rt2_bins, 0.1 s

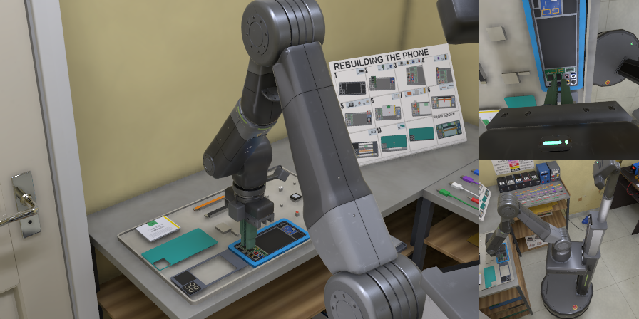R 510 44 37, 0 0 -100, -93 -37 0, 6. Base. Camera -556 429 866, 83 -28 -48, -32 -95 1

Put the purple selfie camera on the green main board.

0 127 129 127 128 128 128 238 128 128 128
